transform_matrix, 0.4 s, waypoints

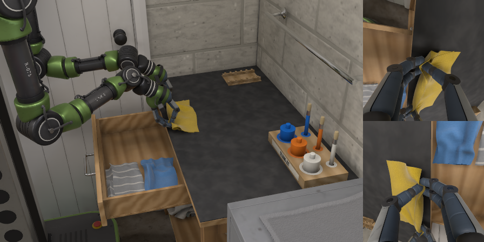R 489 -12 831, 27 0 -96, -96 -4 -27, 0, tips 0 -10 143, 12 2 145, -12 1 146. L 504 152 832, 25 0 -97, 97 7 25, 0, tips 0 5 145, 12 -6 147, -12 -6 147. Base. Camera 278 -1309 1649, 17 83 -53, 97 -22 -5
right matrix: 0.037 -0.962 0.272 0.489 -0.999 -0.039 -0.003 -0.012 0.013 -0.271 -0.962 0.831; gripper: 0.000; thumb: 0.000 -0.010 0.143; index: 0.012 0.002 0.145; middle: -0.012 0.001 0.146
left matrix: -0.066 0.966 0.249 0.504 0.998 0.069 -0.004 0.152 -0.021 0.248 -0.969 0.832; gripper: 0.000; thumb: 0.000 0.005 0.145; index: 0.012 -0.006 0.147; middle: -0.012 -0.006 0.147
base: 0.000 0.000 0.000

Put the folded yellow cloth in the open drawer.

right matrix: 0.009 -0.954 0.301 0.432 -1.000 -0.012 -0.008 -0.003 0.011 -0.301 -0.954 0.812; thumb: 0.000 0.013 0.130; index: 0.012 -0.018 0.134; middle: -0.012 -0.019 0.134
left matrix: -0.066 0.953 0.297 0.443 0.998 0.070 -0.004 0.163 -0.024 0.296 -0.955 0.818; thumb: 0.000 -0.024 0.127; index: 0.012 0.017 0.134; middle: -0.012 0.018 0.134
